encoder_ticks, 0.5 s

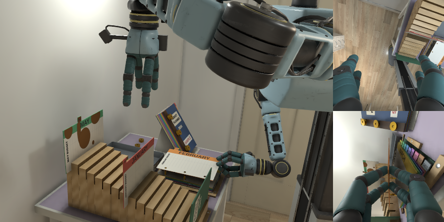R joints -11 35 -91 68 88 101 141, 186 -239 71, 100 -6 -3, -4 -11 -99, 0, tips 19 -6 130, 19 6 130, -19 6 130, -19 -5 130. L joints 98 58 -80 115 -79 103 -32, 415 218 461, 0 0 -100, 0 -100 0, 112, tips 19 66 131, 19 -66 131, -19 -66 131, -19 66 131. Torso joints 870. Base. Camera 301 895 663, 8 -94 -33, -99 -11 6
1922,2445,1007,2824,3051,3194,3647,0,19,-6,130,19,6,130,-19,6,130,-19,-5,130,3164,2709,1137,3354,1152,3225,1689,112,19,66,131,19,-66,131,-19,-66,131,-19,66,131,870,0,0,2048

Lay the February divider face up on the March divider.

1920,2475,1013,2876,3092,3120,3695,0,19,16,117,19,-26,108,-19,-23,109,-19,24,109,3164,2709,1137,3354,1152,3225,1689,112,19,66,131,19,-66,131,-19,-66,131,-19,66,131,870,0,0,2048
